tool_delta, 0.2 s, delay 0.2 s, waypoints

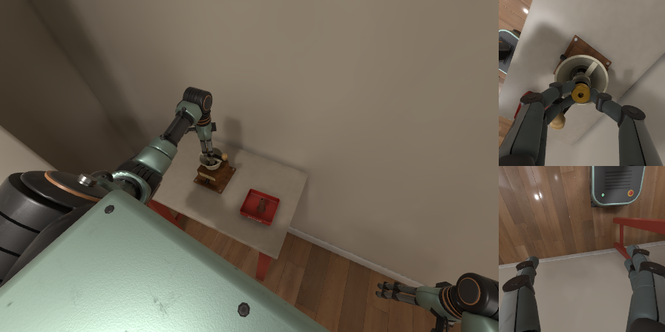R 430 679 30, 0 100 0, -85 0 52, 126, tips 0 -75 146, 12 74 147, -12 74 147. L -162 652 560, 0 100 0, -10 0 99, 18, tips 0 18 145, 12 -17 146, -12 -16 146. Base. Head 32 54. Camera 848, 0 81 59, 100 0 0

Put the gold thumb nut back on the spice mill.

R500500500 L498500500499500540485t500482492i500515494m500513495 B500500500 E500500
